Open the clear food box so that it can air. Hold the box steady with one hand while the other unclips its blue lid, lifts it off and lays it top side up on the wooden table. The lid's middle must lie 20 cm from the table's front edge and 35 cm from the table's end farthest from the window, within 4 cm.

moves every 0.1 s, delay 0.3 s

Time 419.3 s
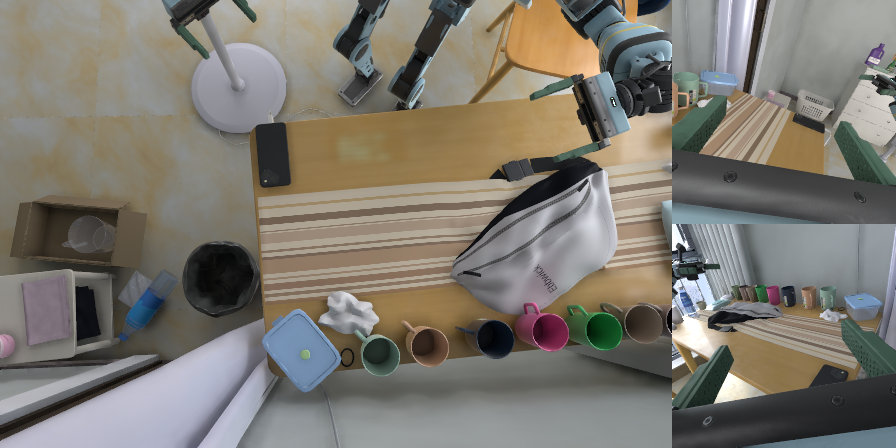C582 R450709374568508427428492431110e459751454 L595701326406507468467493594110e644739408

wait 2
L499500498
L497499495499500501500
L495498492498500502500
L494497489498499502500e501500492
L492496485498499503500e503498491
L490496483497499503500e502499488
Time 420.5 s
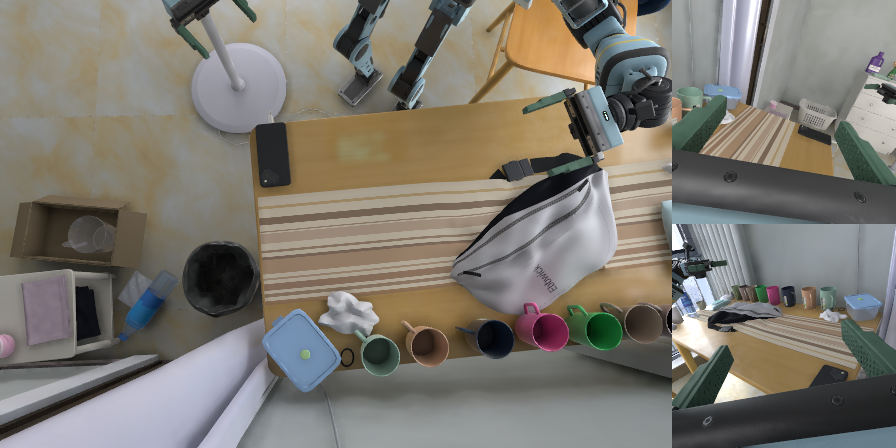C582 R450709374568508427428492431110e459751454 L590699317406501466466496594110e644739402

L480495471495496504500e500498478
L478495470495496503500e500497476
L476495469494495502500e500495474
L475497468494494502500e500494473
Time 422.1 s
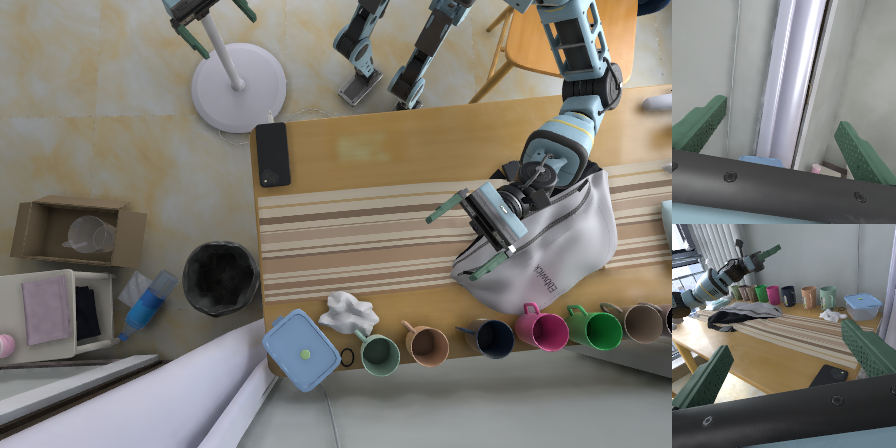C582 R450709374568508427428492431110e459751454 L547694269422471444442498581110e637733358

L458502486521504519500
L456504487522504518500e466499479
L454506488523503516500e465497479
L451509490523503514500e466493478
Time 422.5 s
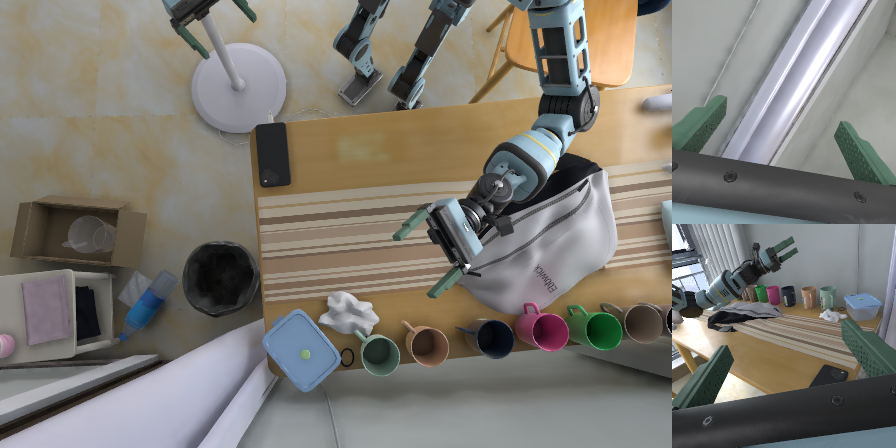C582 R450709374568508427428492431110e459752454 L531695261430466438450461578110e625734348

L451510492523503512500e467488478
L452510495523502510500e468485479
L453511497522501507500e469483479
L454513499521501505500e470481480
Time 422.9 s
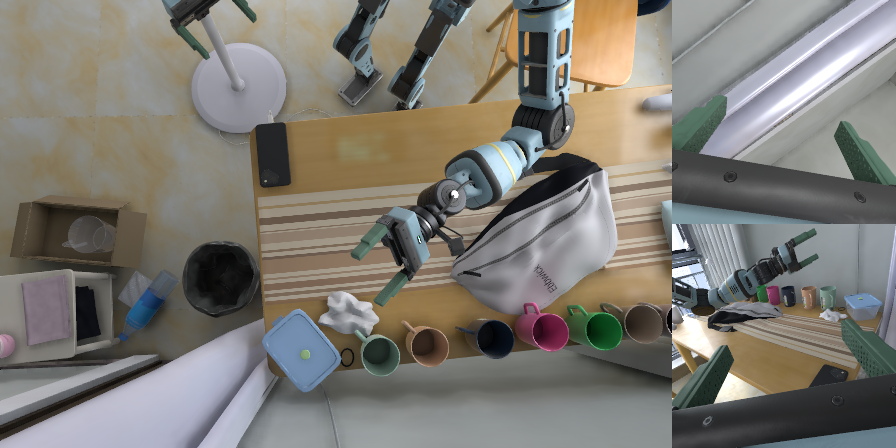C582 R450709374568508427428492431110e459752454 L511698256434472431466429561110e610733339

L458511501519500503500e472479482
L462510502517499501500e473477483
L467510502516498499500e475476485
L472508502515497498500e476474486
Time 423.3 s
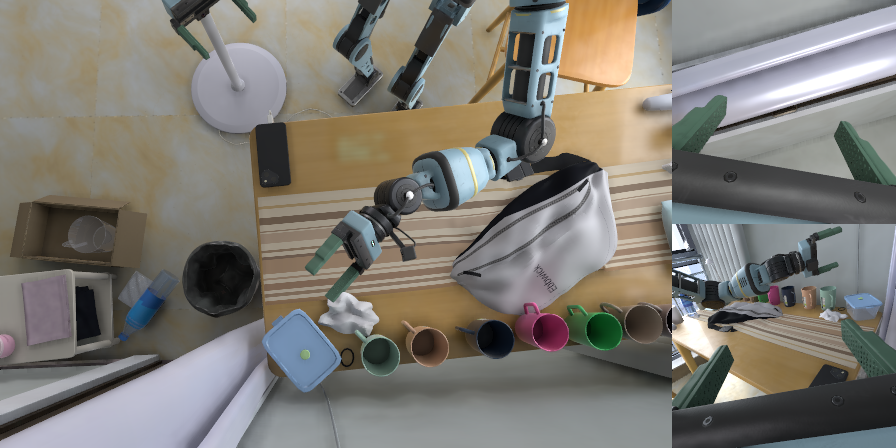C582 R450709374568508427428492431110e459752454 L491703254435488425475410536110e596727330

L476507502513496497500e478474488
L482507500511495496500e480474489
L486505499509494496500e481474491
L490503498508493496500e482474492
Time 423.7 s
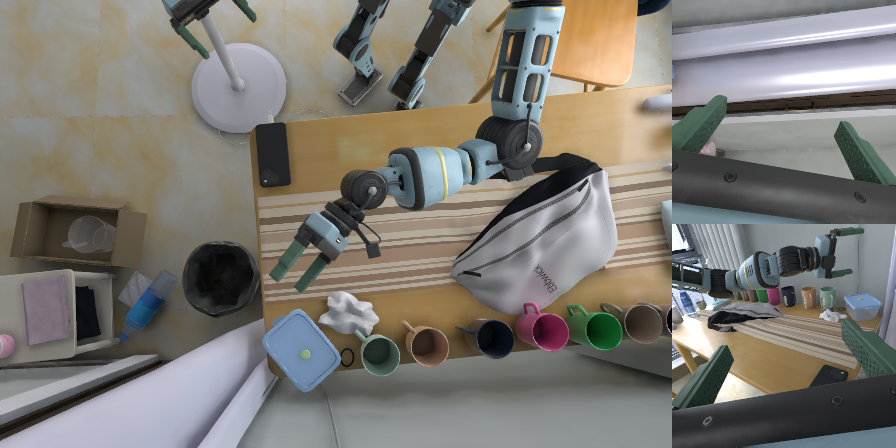C582 R450709374568508427428492431110e459751454 L477707255438506422473405513110e585717324

L494501498507493496500e485476493
L498500497506493496500e487477495
L500498496505492496500e488479497
L502496495504492496500e489479497
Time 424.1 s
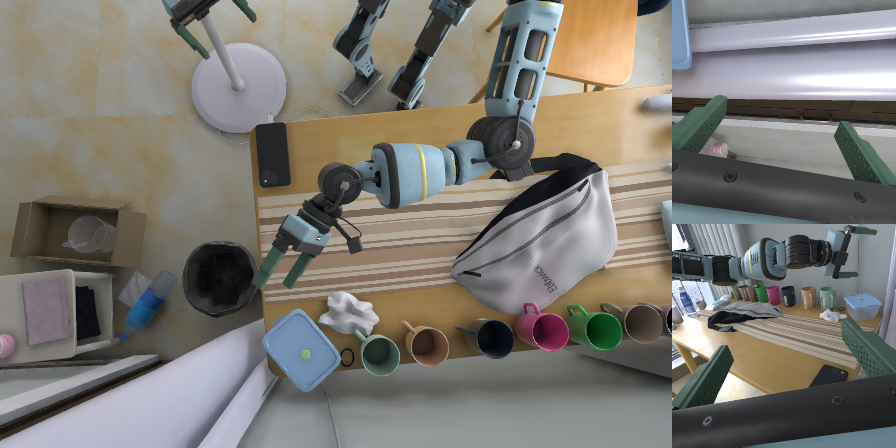C582 R450709374568508427428492431110e459751454 L472709254447520418467405498110e576706320

L504498495504493496500e491481497
L505494495502494497500e493482498
L505495495502494498500e494485499
L505495496501494498500e495487499
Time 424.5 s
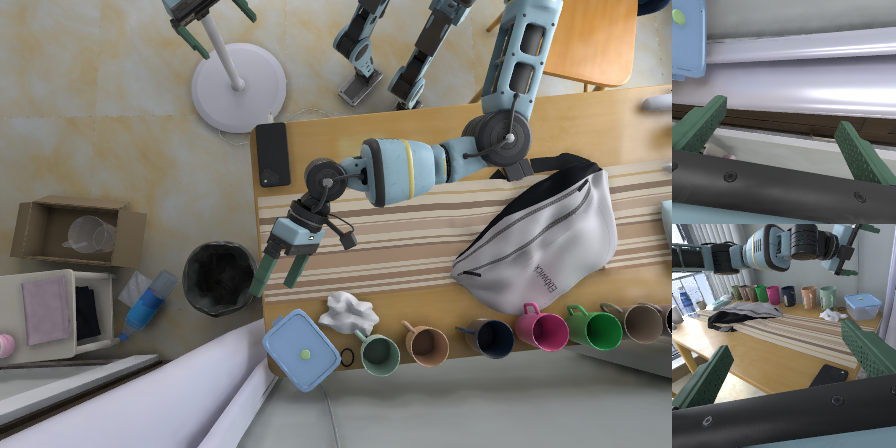C582 R450709374568508427428492431110e459752454 L472708252458529414463408487110e571696318

L505496497501495498500e496489499
L504496497501496499500e497491500
L503497497e498494500
L502499499500499499500e499497500
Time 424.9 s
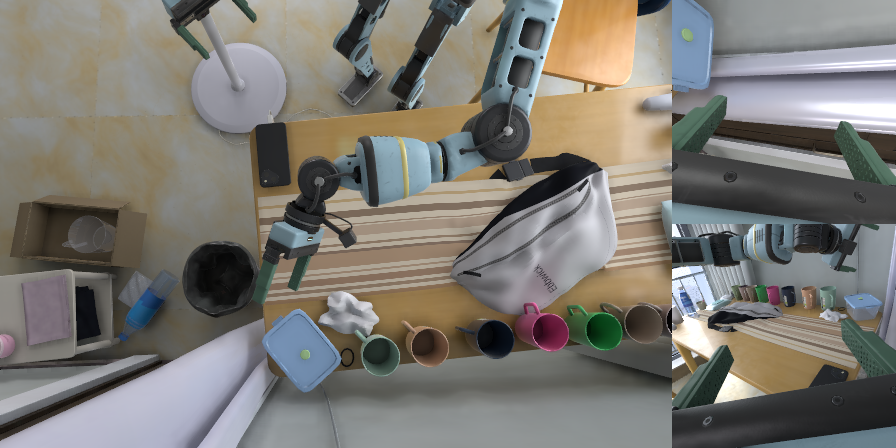C582 R450709374568508427428492431110e459752454 L474706250466532412461410482110e568690317

hold
hold
hold
R500503500e496503504 L499504500e499507500
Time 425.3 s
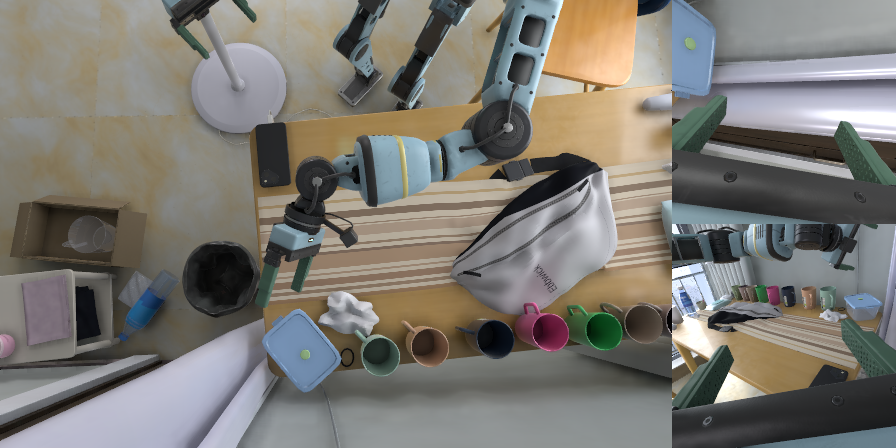C582 R450709374568508427428492431110e459751454 L476705250470533411460410480110e568687317

R500510500e491508511 L499511500501500500500e499520500
R500517500e487515515 L500519500e499532500
R500521500501500499500e486519515 L500523500e499537499
R499525500e487521515 L500526500e499540500
R499525500e489520514 L500525500e498538500
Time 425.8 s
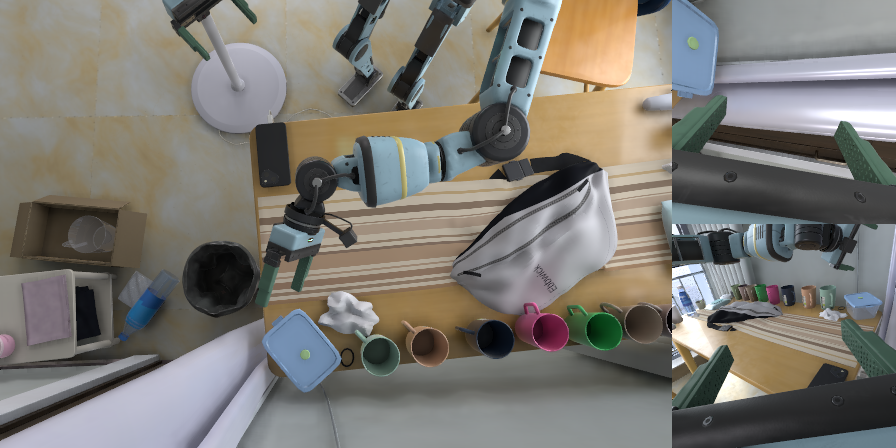C582 R450711374568508427428492431110e457753457 L475708250470534411460411479110e567691317

R500521501e491519511 L500521500e498532500
R500519501e492518508 L500519500e498529500
R500519500e493518507 L500519500e498528500
R500520499e493518507 L500520500e498527500
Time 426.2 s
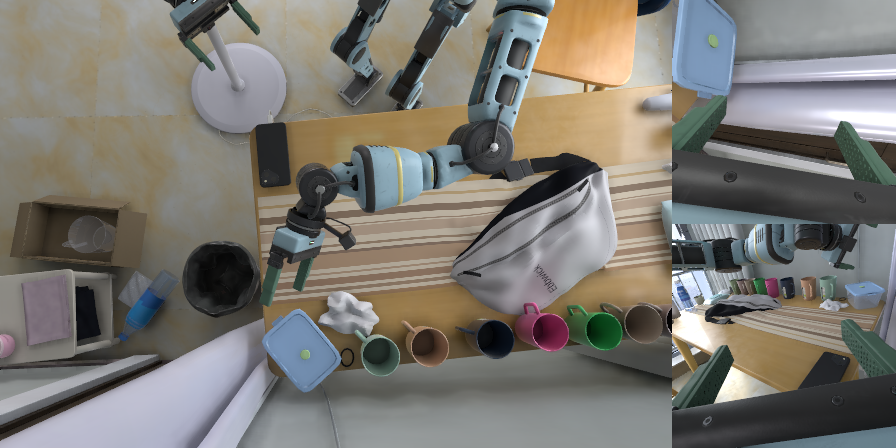C582 R450722374568508428428494431110e452762463 L475719250470534411460411479110e567707317

R500520500e493517507 L500519500e498527500
R500519500499500500500e493517507 L500519500e498527500
R499518500e493517507 L500518499e498526500
R499519500e492516507 L500519499e498527500
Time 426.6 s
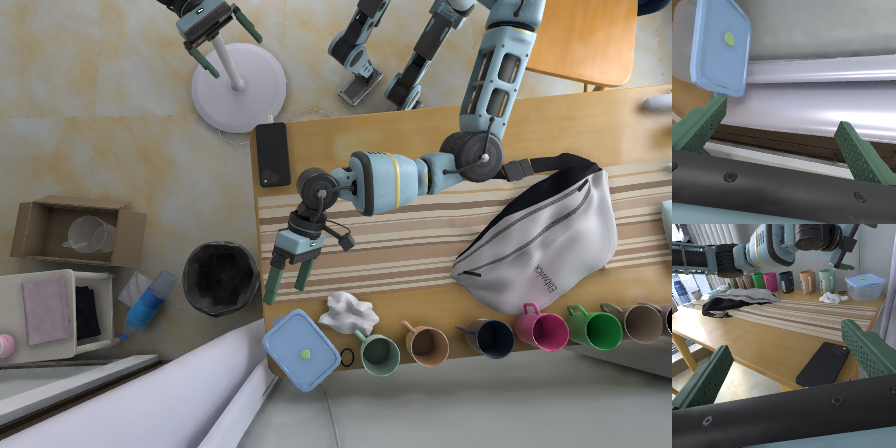C582 R450731374568508427428494431110e448769467 L475727250470534411460411479110e566720317

R500520500e492516508 L500519500e498528501
R500519500e491515508 L500519501e497529501
R500517501500500501500e490514508 L500516500e497528501
R500513501e488513507 L500512500e496526500
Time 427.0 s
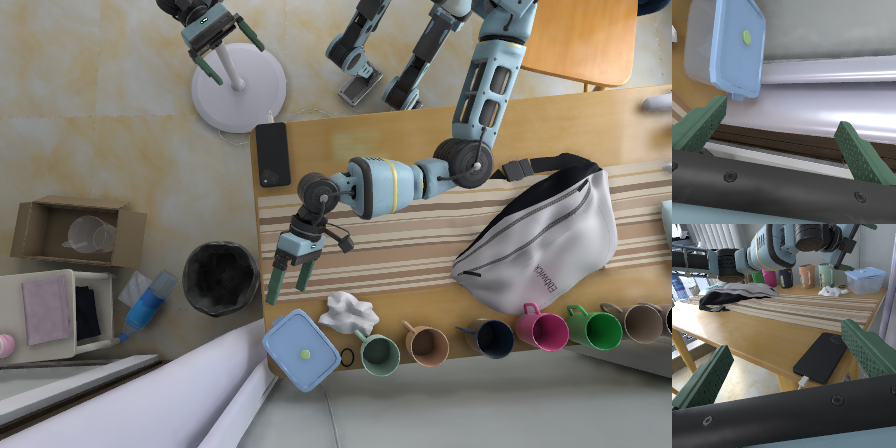C582 R449739374568508427428493431110e445777470 L475736249470534411461411479110e566732317

R500506500e488505507 Le496519501
Re492499506
R500499500499500500500
hold
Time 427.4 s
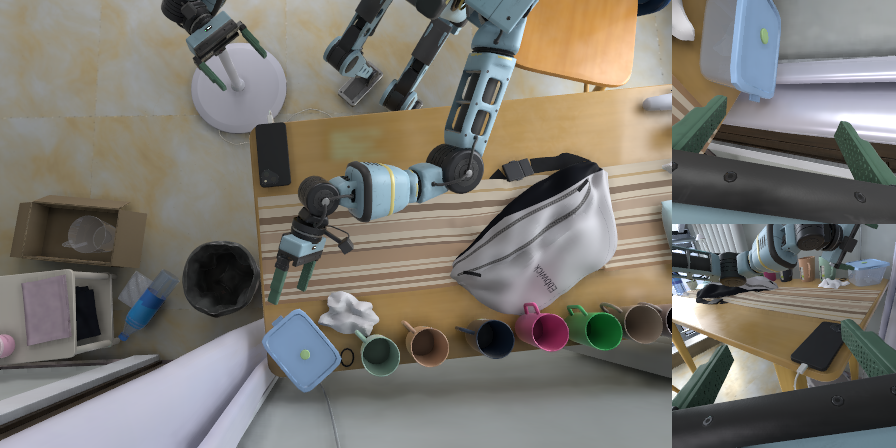C582 R450746374568508427428493431110e441783473 L476743249469534411460411479110e565744317

L500502500
R500501500
Le502496498
L500500500e505488494
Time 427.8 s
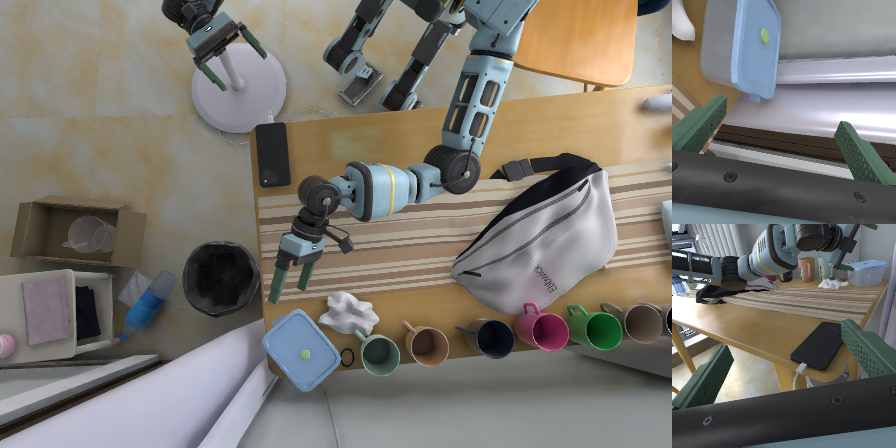C582 R450746374568508427428492431110e439783474 L476742250470534411461410479110e564746318

L500499500499500500500e507481491
Le507480491
Le506479492
Le504479493
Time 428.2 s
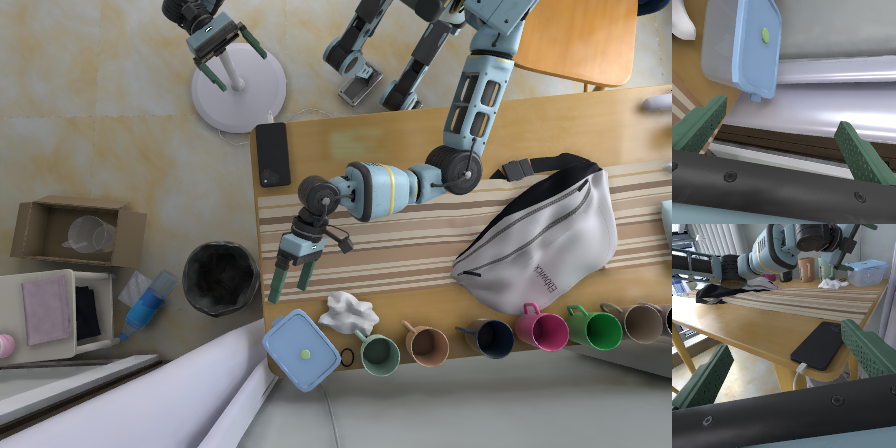C582 R450746374568507427428492431110e439783474 L475742250470534411461410480110e565743316

L500500499e504479494
Le503480495
Le502478495
L501500500e502479496
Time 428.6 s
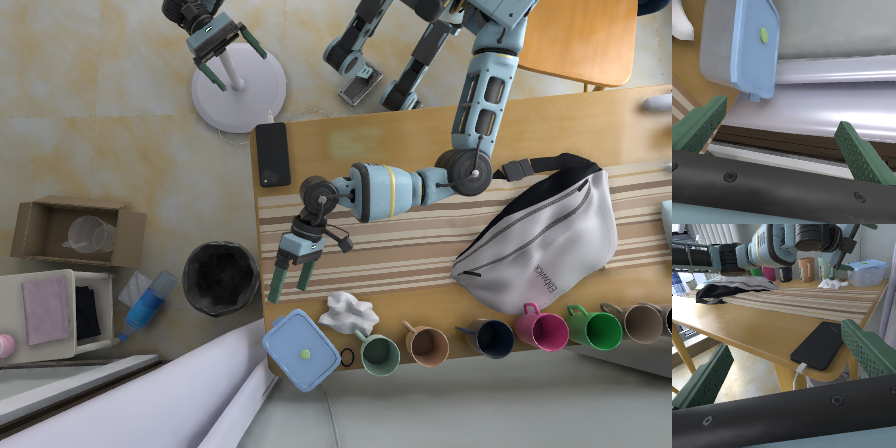C582 R450746374568507427428492431110e439783474 L475742250470533411461410480110e568734313

Le502488498
L500500500
hold
hold
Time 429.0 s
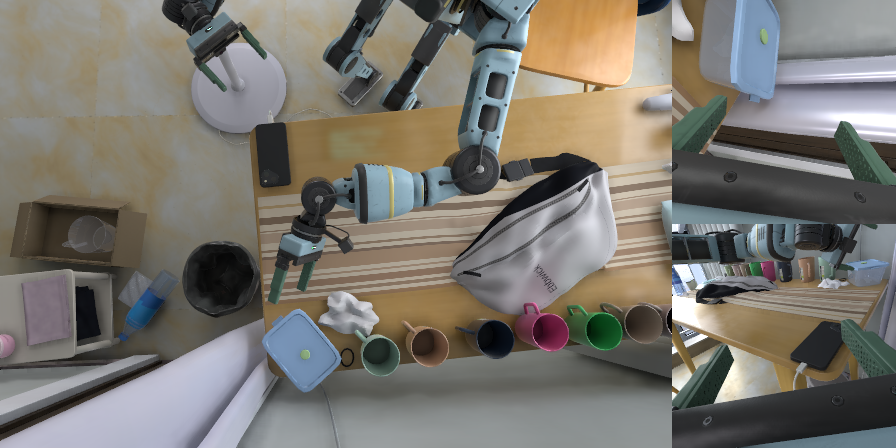C582 R450747374568507427428492431110e439783474 L476743250470533411460410480110e569725311

hold
L497506497499500504460
L493512493498501508460
L490517490498502511460
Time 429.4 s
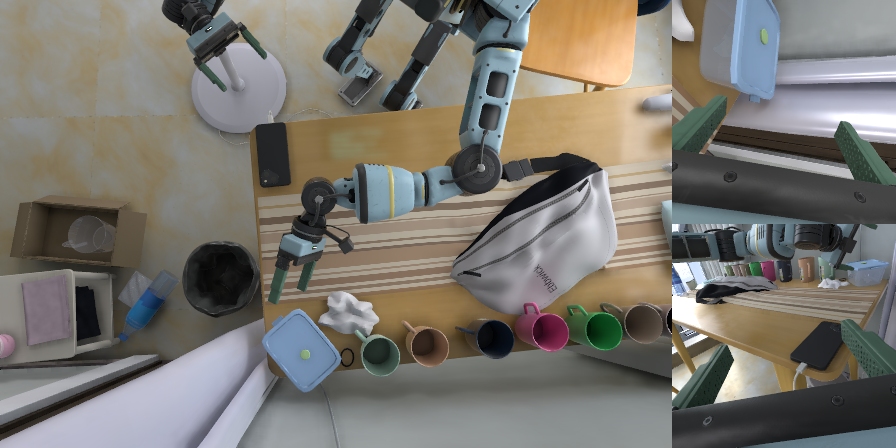C582 R450747374568507427428492431110e439783474 L476743250470533411460410480110e569724311

L489518489497503512460
L489520489497503513469
L489519488497503513500
L489519489497503512500
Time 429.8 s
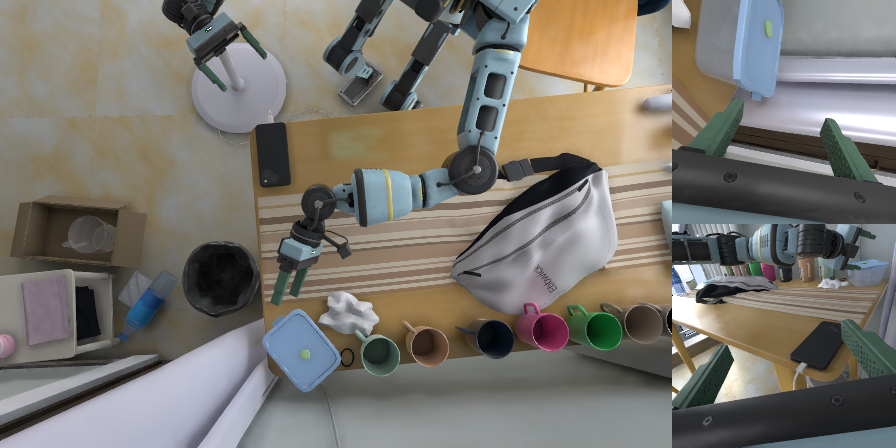C582 R450747374568508427428492431110e439783474 L473747247465528411470406482071e568729312

L491517489497502511500
L492513488498502508500
L492508487499501504500
L493504486
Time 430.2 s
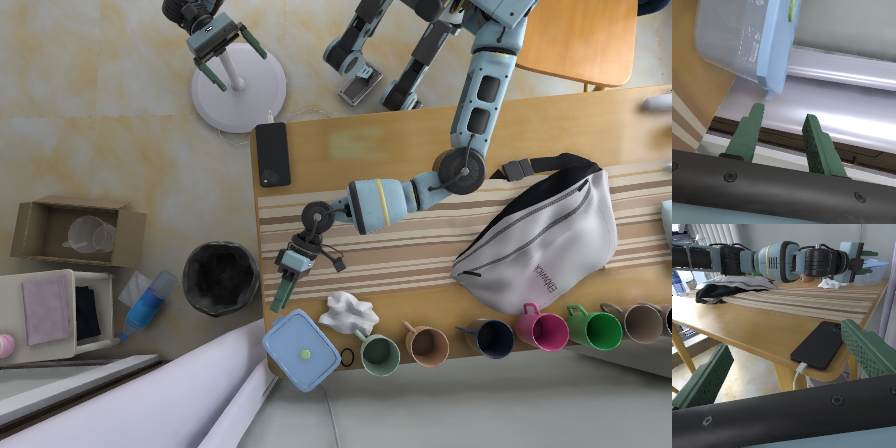C582 R450747374568508427428492431110e439783474 L468755242457517411487402487040e565737314

L494502487500500501500
L497501491
hold
hold
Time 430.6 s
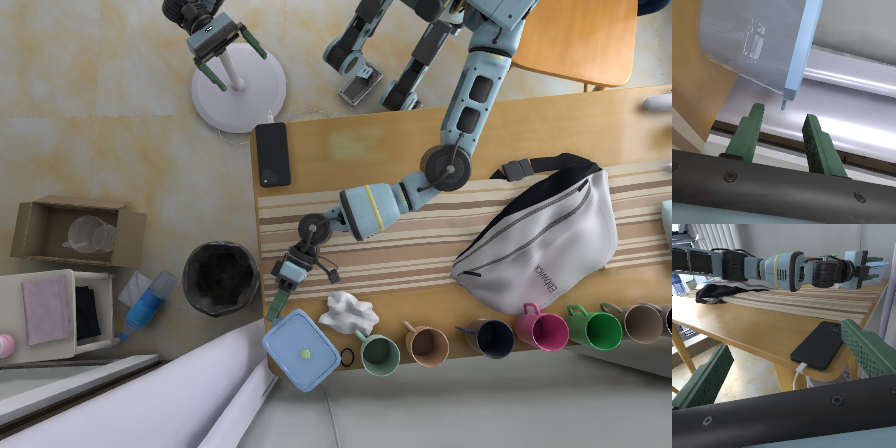C582 R450747374568508427428492431110e439783474 L465759236455512411495401489040e558740317

L500499501500500500460
hold
L500500500
hold
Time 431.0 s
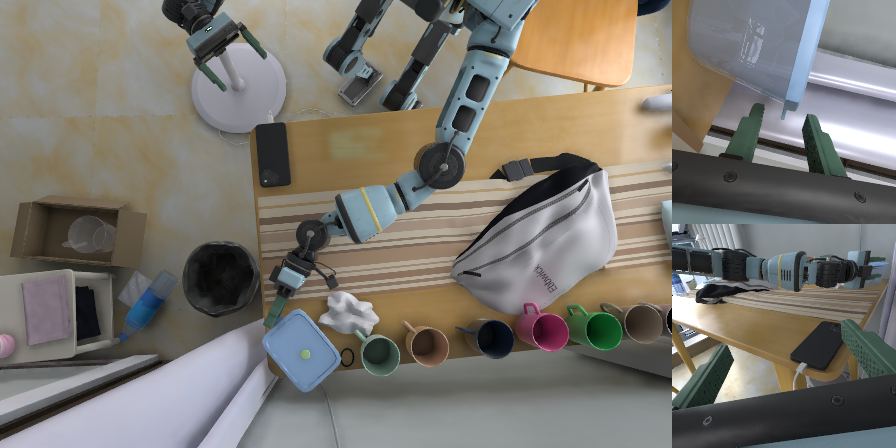C582 R450747374568508427428492431110e439783474 L464760234455512412496401489040e556740318

hold
hold
hold
hold
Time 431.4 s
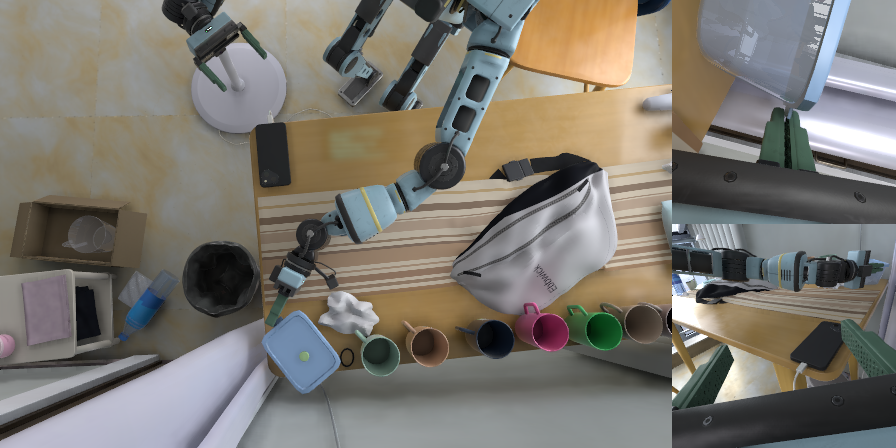C582 R450747374568507427428492431110e439783474 L464759234455511411496401489002e556740318

hold
hold
L499501500
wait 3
L499501504500504500500
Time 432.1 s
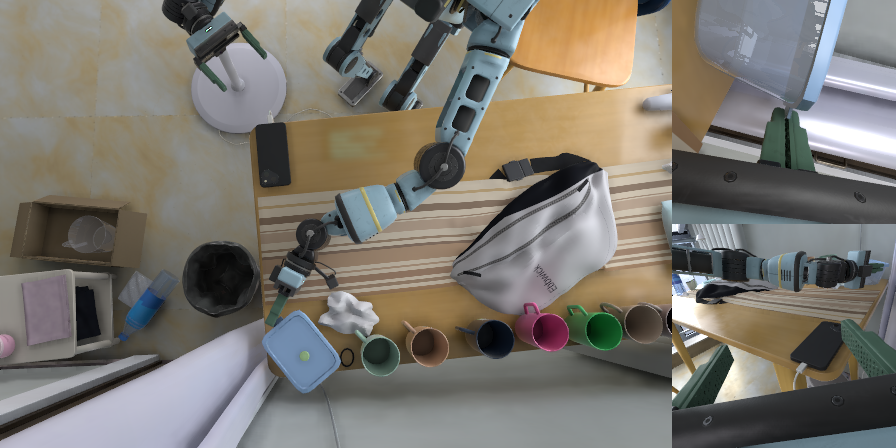C582 R450747374568507427428492431110e439783474 L464759234455511411495401490002e556740318

L499500508500507500500
L500500509501509500500e518496492
L500500509501509499500
L500499509501509499500
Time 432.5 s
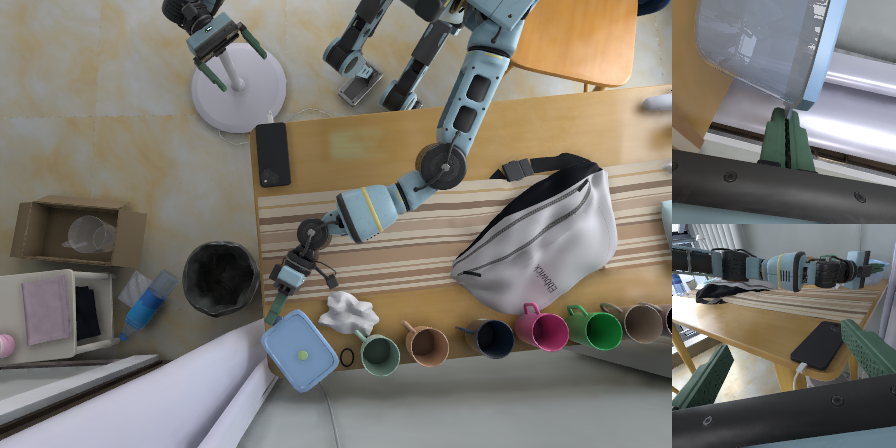C582 R450747374568507427428492431110e439783474 L463759235452511413495401491002e557740318

L500499510500509500500
L500499511500509500500
L500499511500509500500
L502499512500510500500
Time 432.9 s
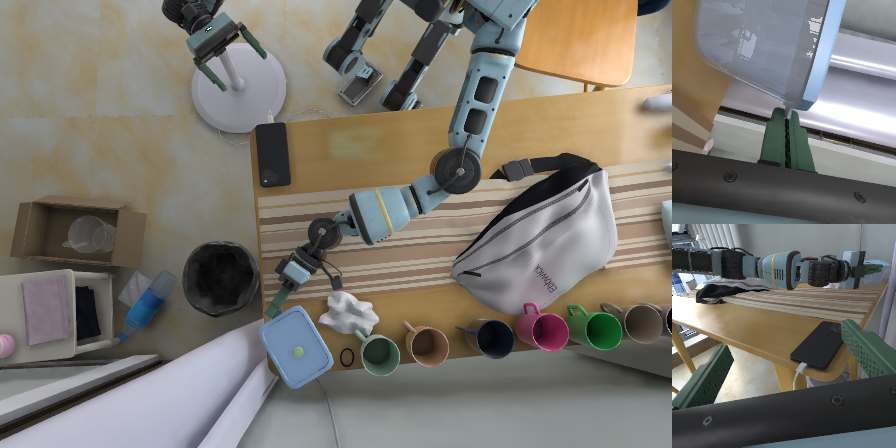C582 R450747374568507427428492431110e439783474 L463759239441512420493401491002e564739315

L504500514500511500500
L505500516501511500500
L506500517501511500500
L506501517500511500500
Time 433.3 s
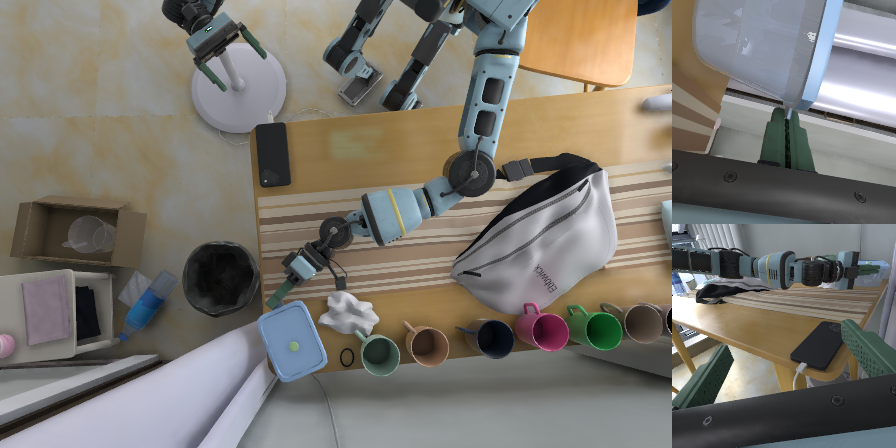C582 R450747374568507427428492431110e439783474 L464759244430511430492401492002e571739313

L506501516500511500500
L506501517500512500500
L506501517500512500500
L506501515501510500500
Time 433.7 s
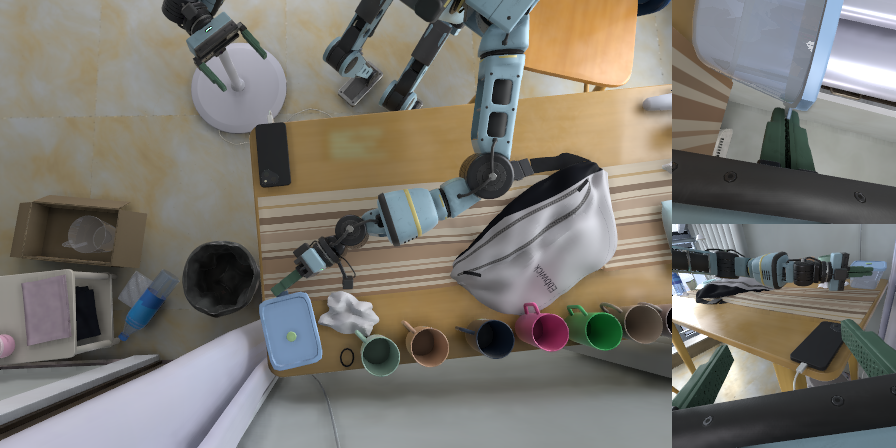C582 R450747374568507427428492431110e439783474 L467759252419511442491401493002e580739312

L505502512501508499500
L503504507
L501506502500501500534
hold
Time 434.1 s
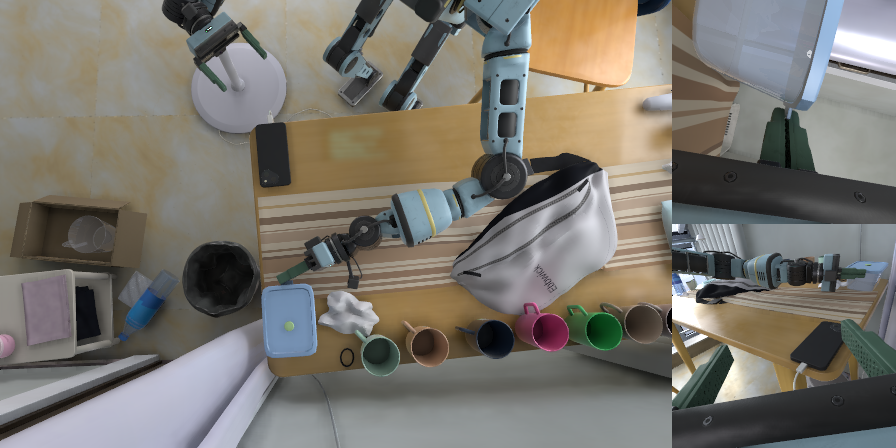C582 R450747374568507427428492431110e439783474 L469759259411511455490401495002e588740313

L500505500501500499500
hold
hold
hold
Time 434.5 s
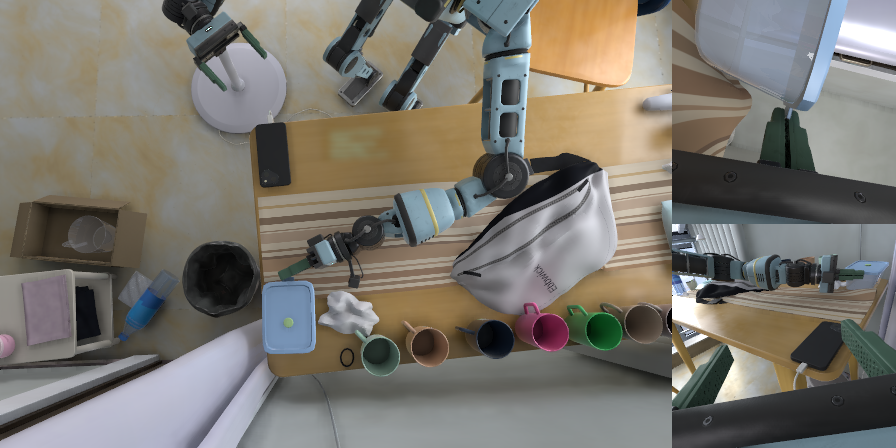C582 R450747374568507427428492431110e439783474 L470759260410510458490401496002e589742314

hold
hold
hold
hold
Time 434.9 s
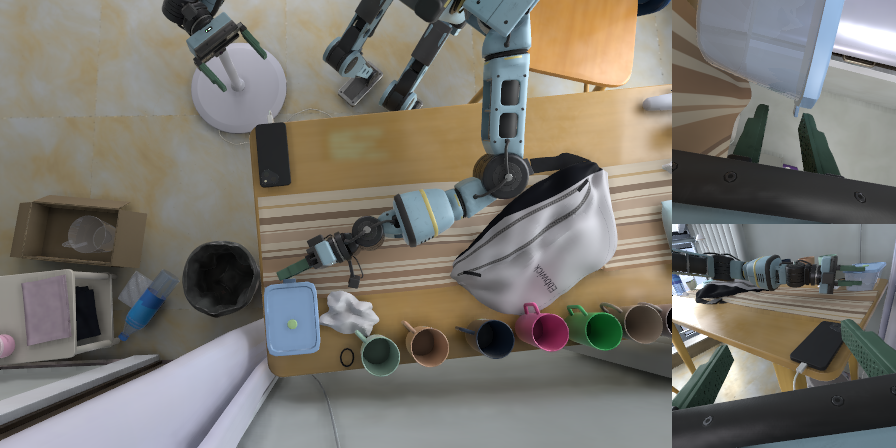C582 R450747374568508427428492431110e439783474 L470761260410512458489401495036e589742313

hold
hold
L500499500
hold
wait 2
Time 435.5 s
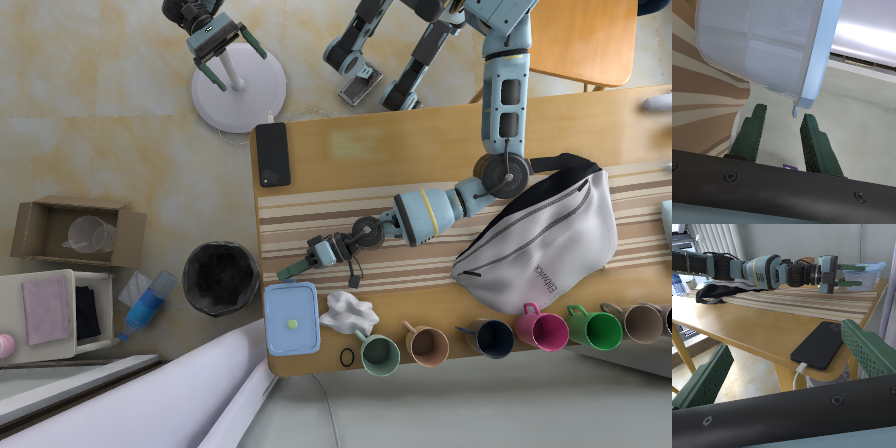C582 R450747374568508427428492431110e439783474 L470760260410512458489401495036e589741313

L502493509
L503486518499499499540
L502489516496497494540
L500497508494494488540
L500501502493492485540
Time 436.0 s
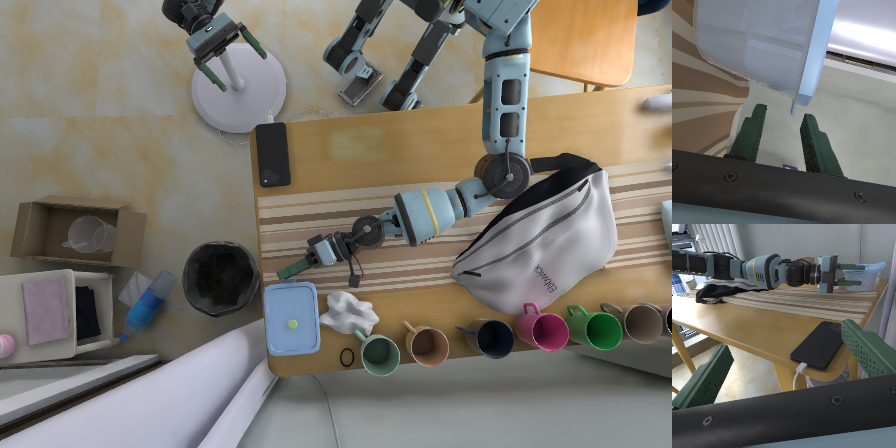C582 R450747374568508427428492431110e439783474 L470759261410512458489401495036e590740313

L500503500492492485538e484462494
L500503500492493485500
L500502499492492485500
L501502499493492484500
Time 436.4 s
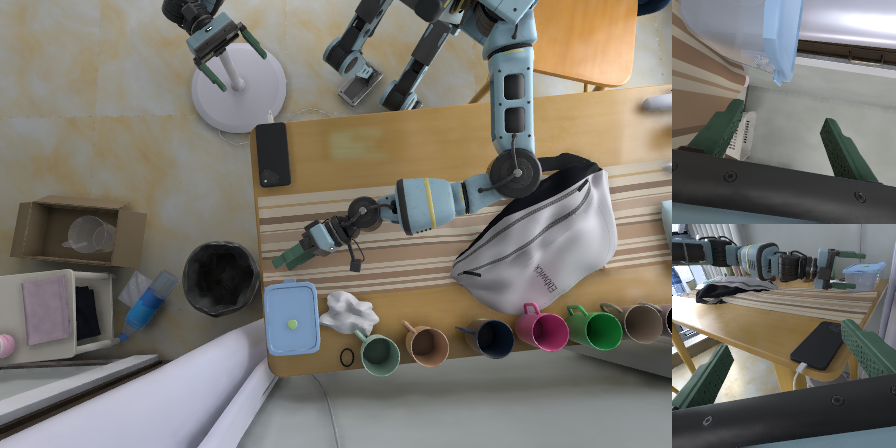C582 R450747374568507427428492431110e439783474 L470756266416521450475403501086e590726310

L501502500493492484500
L500501501492492485500
L500502501492492485500
L501501500492492485500
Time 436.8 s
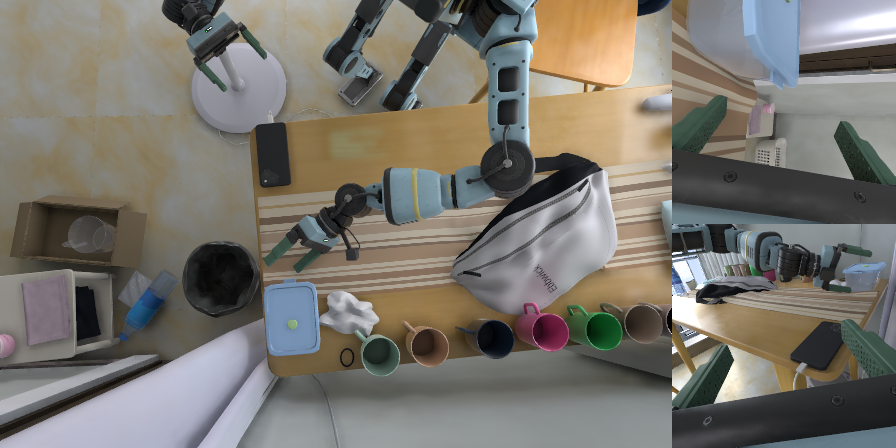C582 R450747374568507427428492431110e439783474 L471758265429532437453412508110e582713309

L501500500492492485500
L501501500492492485500
L500501500492492485500
L501501500492492485500
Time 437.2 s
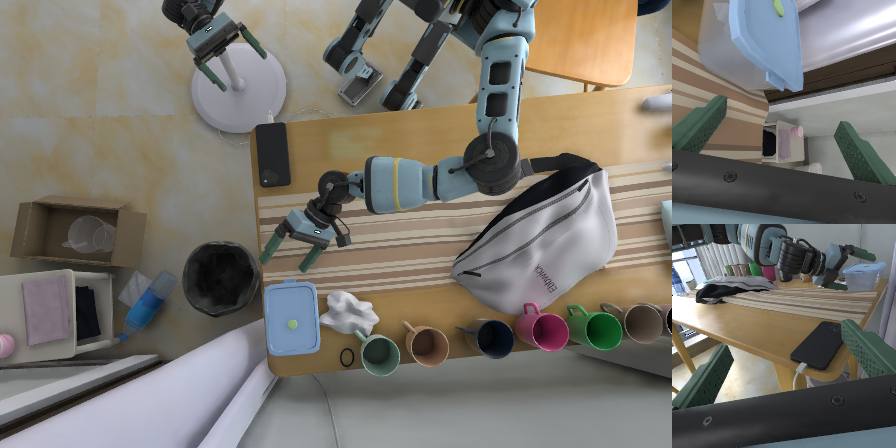C582 R450747374568508427428492431110e439783474 L471759266445538426433427512110e572707310

L501499501492492485500
L501499501492492485500
L501500501492492486500
L501500501492492486500e477507509
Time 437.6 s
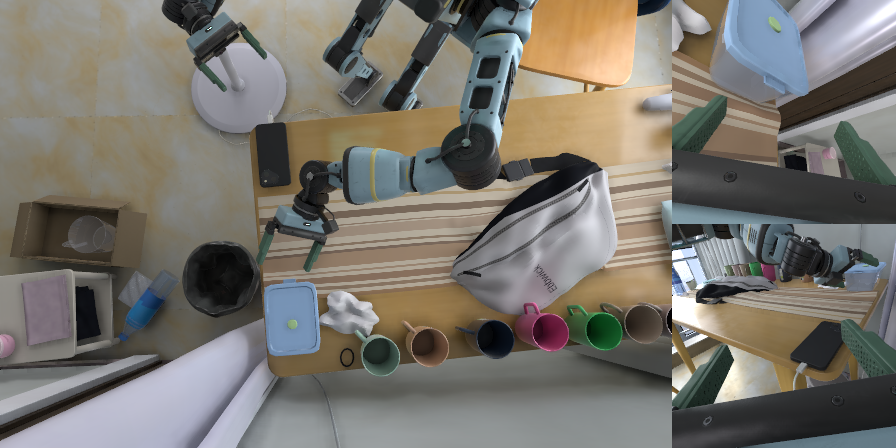C582 R450747374568508427428492431110e439783474 L472759266463539416417445511110e561704312

L502499501492492485500
L501499502492492485500
L501500502492492485500
L501499502492492486500
